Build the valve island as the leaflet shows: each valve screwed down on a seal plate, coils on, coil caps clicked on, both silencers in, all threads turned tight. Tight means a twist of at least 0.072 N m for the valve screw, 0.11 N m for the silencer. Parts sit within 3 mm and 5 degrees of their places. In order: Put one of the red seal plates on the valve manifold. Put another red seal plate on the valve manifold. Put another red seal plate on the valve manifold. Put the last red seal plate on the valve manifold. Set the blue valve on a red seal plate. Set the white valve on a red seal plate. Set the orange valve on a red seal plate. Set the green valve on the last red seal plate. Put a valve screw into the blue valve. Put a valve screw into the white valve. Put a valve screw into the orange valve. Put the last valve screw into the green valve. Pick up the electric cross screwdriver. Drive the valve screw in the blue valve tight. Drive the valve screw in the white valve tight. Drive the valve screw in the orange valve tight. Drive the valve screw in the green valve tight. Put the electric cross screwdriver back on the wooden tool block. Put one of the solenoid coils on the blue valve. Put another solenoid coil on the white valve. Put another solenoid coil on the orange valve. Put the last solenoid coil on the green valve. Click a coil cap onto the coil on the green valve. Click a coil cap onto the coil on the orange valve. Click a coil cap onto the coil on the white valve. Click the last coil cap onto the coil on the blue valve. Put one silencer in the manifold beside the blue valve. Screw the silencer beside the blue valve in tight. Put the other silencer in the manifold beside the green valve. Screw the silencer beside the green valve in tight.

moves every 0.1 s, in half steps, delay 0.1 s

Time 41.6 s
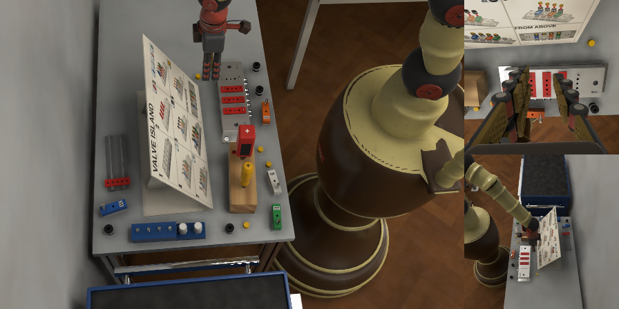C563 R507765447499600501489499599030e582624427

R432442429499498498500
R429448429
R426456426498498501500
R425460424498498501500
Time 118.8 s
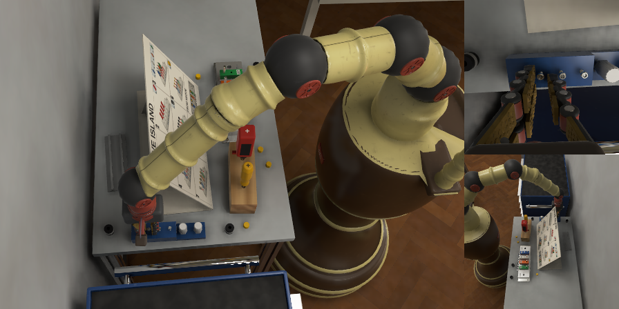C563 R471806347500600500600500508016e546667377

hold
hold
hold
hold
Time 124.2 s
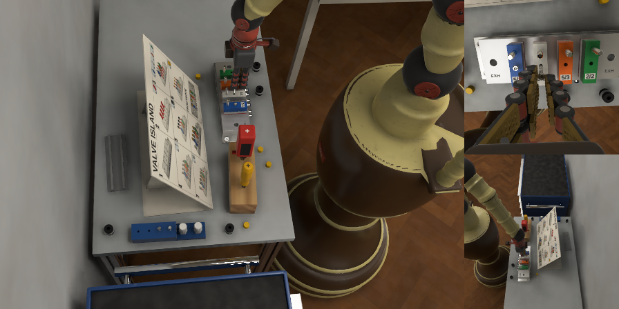C563 R530788454500600500491500600009e581629434

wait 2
R502502499502500499500
R502508499503500500500
R503512497503500500500
R504510499
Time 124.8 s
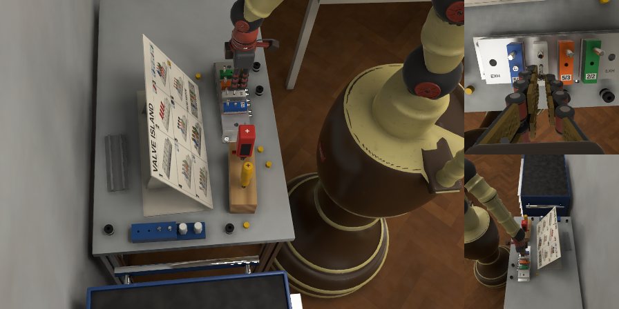C563 R530789454500600501491499600009e581630434

R503504500
hold
R502498499
hold
hold
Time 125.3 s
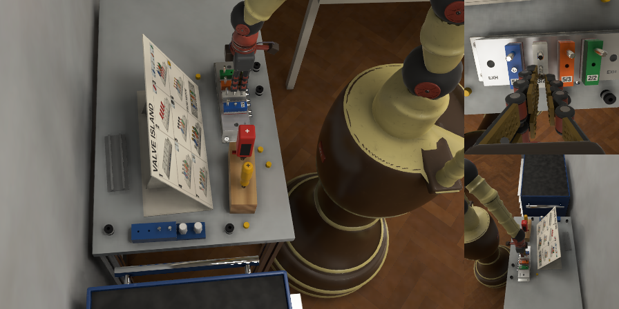C563 R530791454500600502491498600009e579631434

hold
R503520500
R503542500
R502540499
R500520500
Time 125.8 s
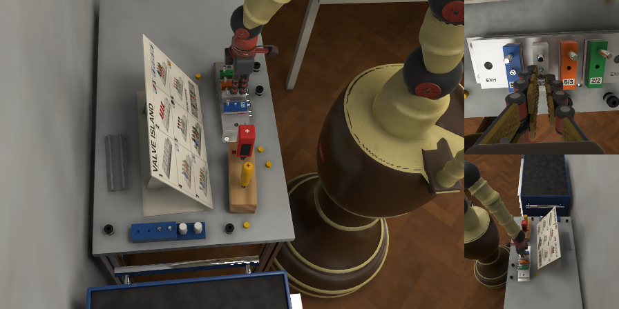C563 R530795454500600502491498600009e576634435

R504504499
R504498499500500500497
R504498499500500500500
hold
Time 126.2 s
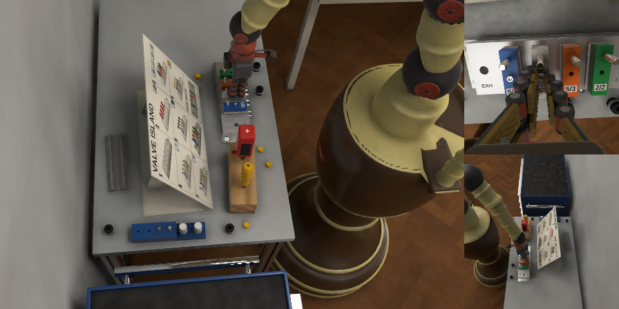C563 R529799454500600502491498600009e574636436

hold
hold
hold
R503496497500500500507
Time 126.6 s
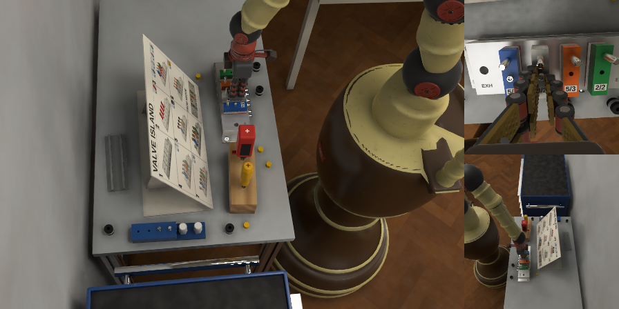C563 R529799454500600502490498600008e575636436

hold
hold
hold
hold
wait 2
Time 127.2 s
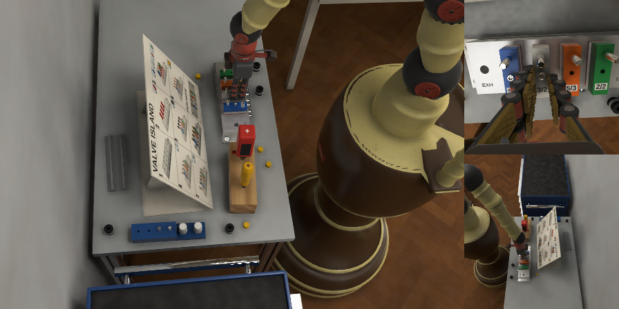C563 R530798454500600502490498600015e575636436

hold
R503498500
hold
R503498500
R503498500
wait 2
R502478499
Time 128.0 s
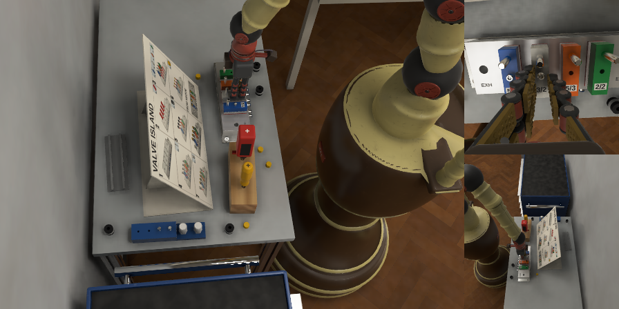C563 R530799454500600502490498600015e575636436

R502452499
R502420496
R505402488500504500500
R507392474500508500500
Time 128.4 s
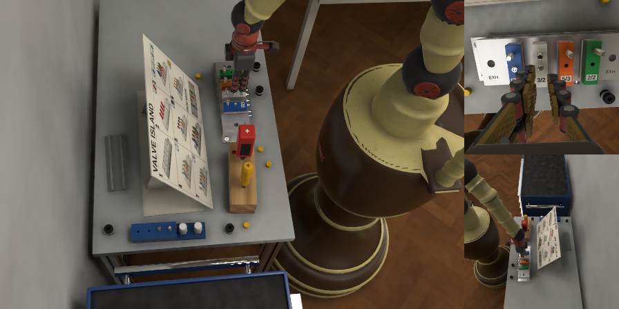C563 R530787454500600502491498600015e580630434

R507394461499512498500
R507404442499518498500
R508414428499524498500
R510426414499526498500
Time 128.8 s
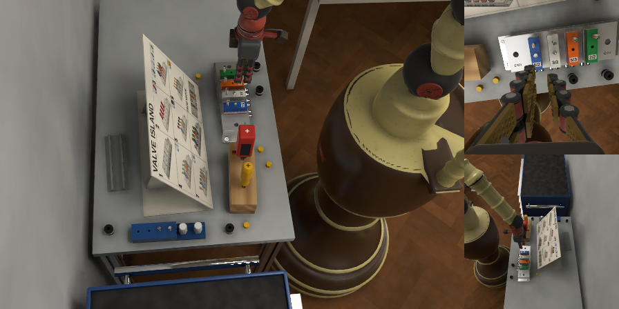C563 R531764442499600502504498600015e600617423

R511434406499530498500
R508446400497534500500
R506454397497536500500
R499464395496536498500
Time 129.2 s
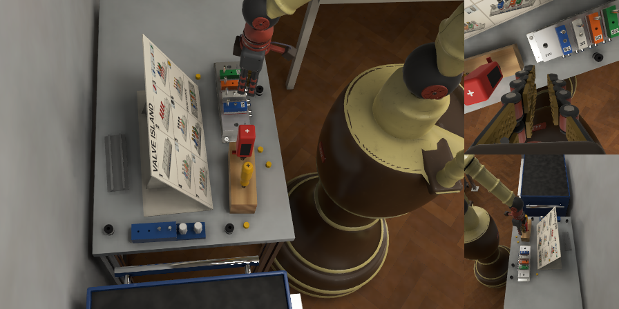C563 R533752422500600503528497596015e610612415

R493472394496538498500
R486480395496538498500
R479484398496538501500
R472490404496538501500
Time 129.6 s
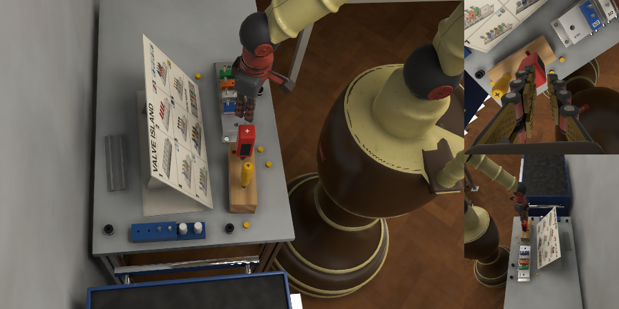C563 R530748399500600502553498585015e610612410

R466496409496538501500
R456502412497540500500
R447506417497540500500
R440510420496538501500
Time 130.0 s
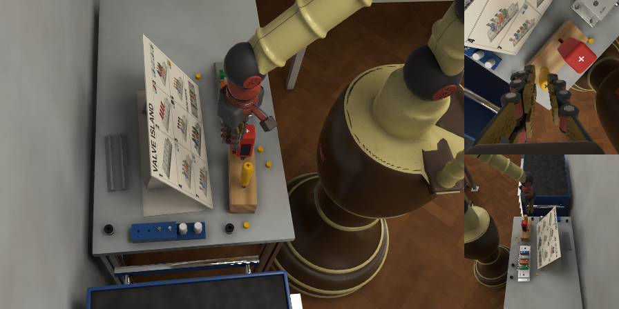C563 R521748380501600502575498566015e600615403

R432514424497538503500
R426518429497538503500
R420524431498538501500
R417530436498538501500
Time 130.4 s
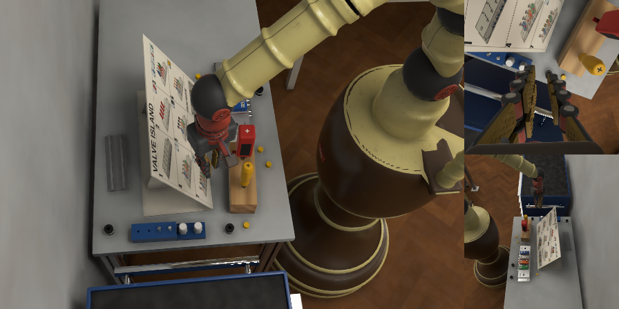C563 R505752365501600501590498543015e585622394

R415536441497536503500
R416542445497534503500
R420550450498532504500
R429564458498528504500
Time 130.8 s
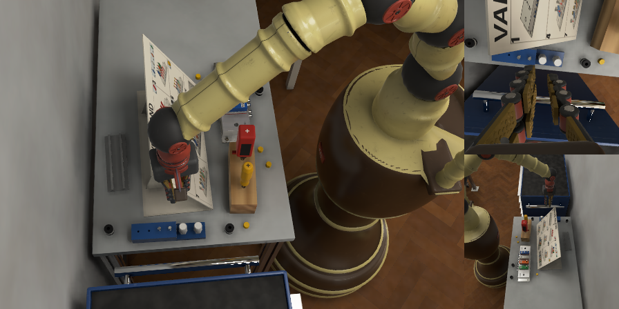C563 R489760354501600501598499522015e572631388

R444580466497522503500
R466596481498514501500
R488606495
R501608502
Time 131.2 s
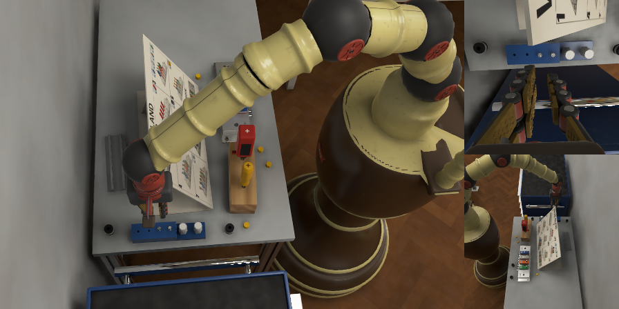C563 R478778347502600501600498508015e558646381

R504602502498500504500
R504582502
R504560502
R501530502
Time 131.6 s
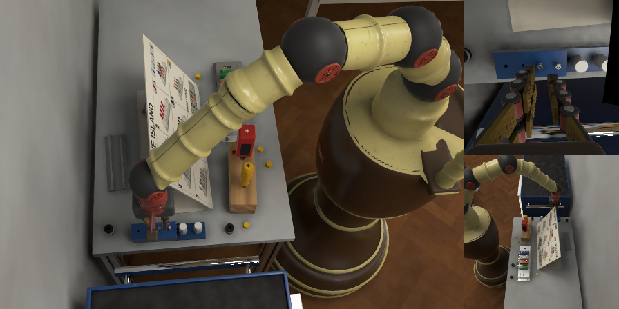C563 R478799347500600500600499508015e551659378

hold
hold
hold
hold
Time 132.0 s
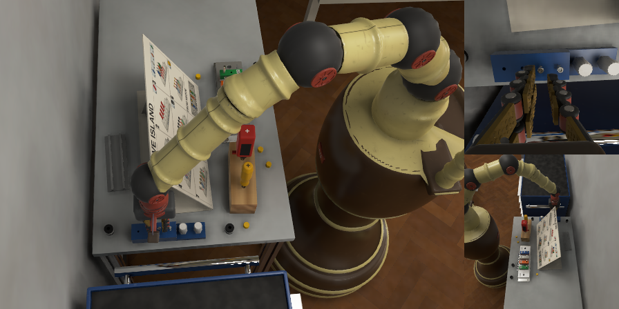C563 R478800347500600500600500508015e550659378

hold
hold
R500496503
hold
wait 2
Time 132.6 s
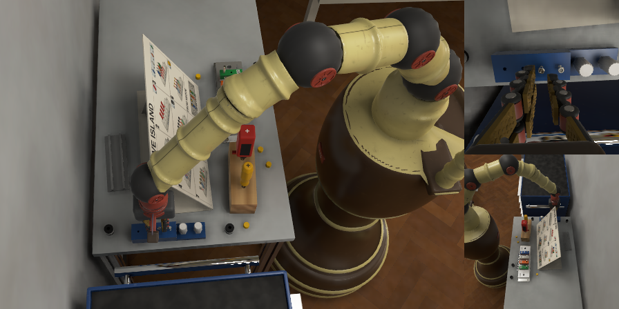C563 R478801347500600500600500508015e550660378

R503512503
R503526503
R503528503
R501516502
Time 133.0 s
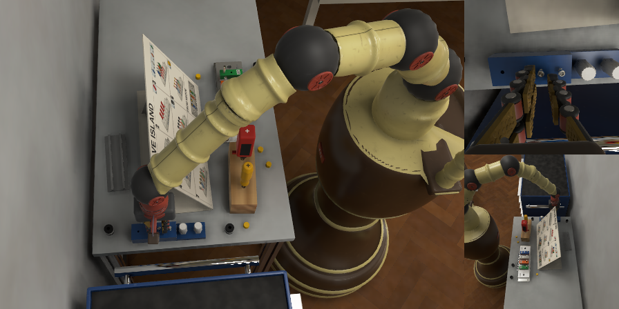C563 R478804348500600500600500508015e549662377

hold
hold
hold
R503496503500500500492
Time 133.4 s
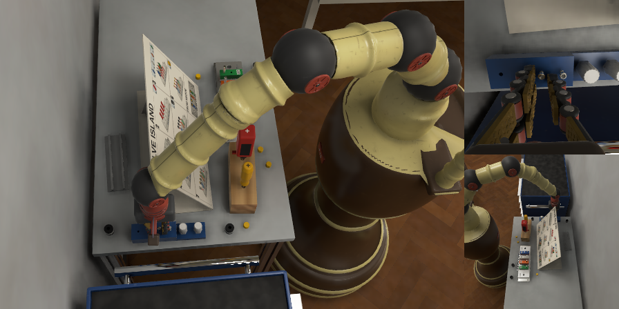C563 R478806347500600500600500508015e549663377

hold
hold
hold
hold
hold
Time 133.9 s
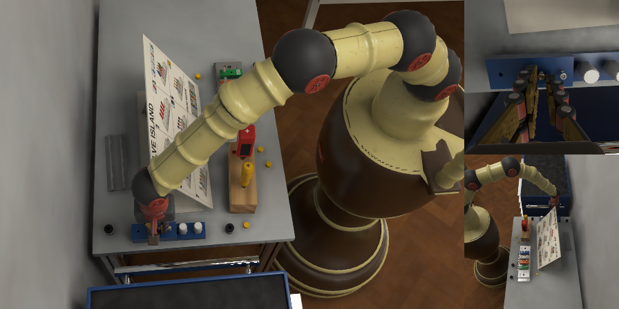C563 R478806348500600500600500508009e549663377

hold
hold
R503468503
R503438503
R501406502
